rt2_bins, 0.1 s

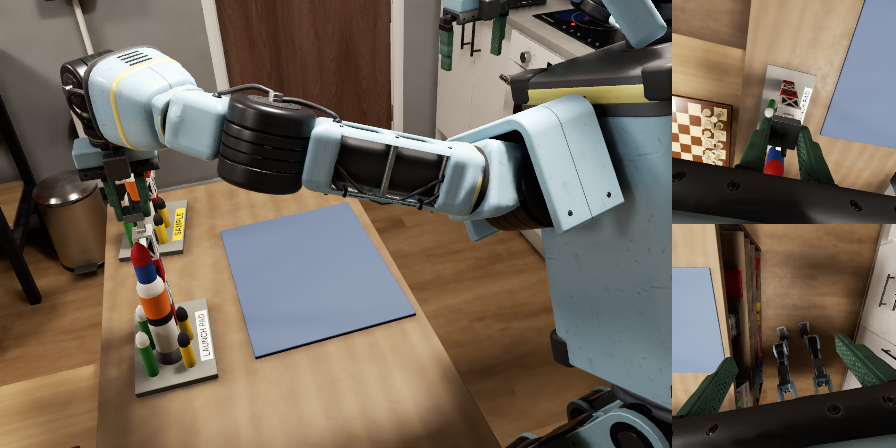R 432 2 344, 0 0 -100, 0 -100 0, 110. L 447 663 256, 0 2 -100, -28 -96 -2, 29. Base. Camera -395 772 768, 71 -39 -58, -52 -85 -6

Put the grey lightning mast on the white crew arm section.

0 128 128 128 128 128 128 0 128 127 125 128 128 128 254 128 128 128
